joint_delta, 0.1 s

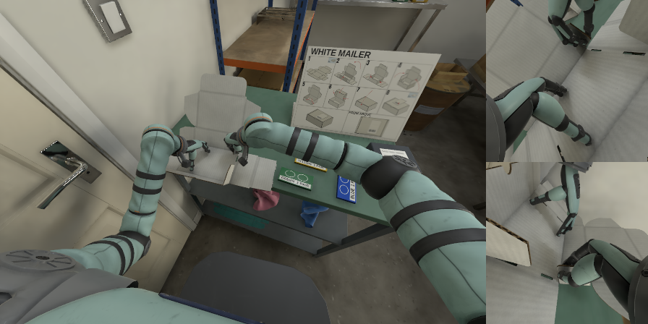R joints 78 17 -67 82 68 -64 34, 504 141 43, 17 -1 -99, 43 90 6, 0, tips 12 32 103, 16 42 104, 4 46 104. L joints 19 21 7 120 67 -116 35, 462 271 16, -2 1 -100, -96 28 2, 81, tips 13 10 103, 18 -89 104, 4 -90 105. Torso joints 236. Base. Camera 134 17 502, 57 15 -81, 21 -98 -3

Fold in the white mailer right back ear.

R489479496492454496557500t503514494i501490496m500495499 L509501493473510486505499t500499500i500500500m502495501 B500500500
